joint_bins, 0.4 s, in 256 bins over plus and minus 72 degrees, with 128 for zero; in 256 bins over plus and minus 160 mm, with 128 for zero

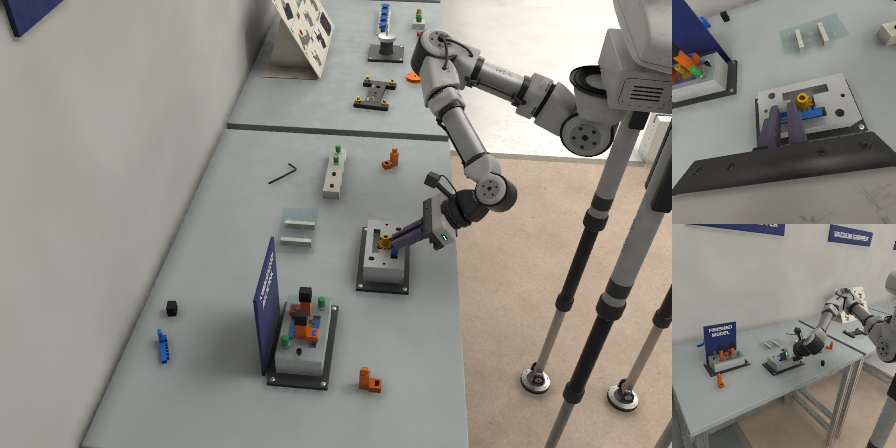R joints 16 107 -103 141 -134 97 124, 603 258 87, 79 8 -61, 10 -99 0, 11. Torso joints 624. Base. Camera 535 1239 952, 15 -75 -64, -98 -20 0

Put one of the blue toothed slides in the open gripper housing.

133 127 135 124 140 121 119 0 128 128 128 128
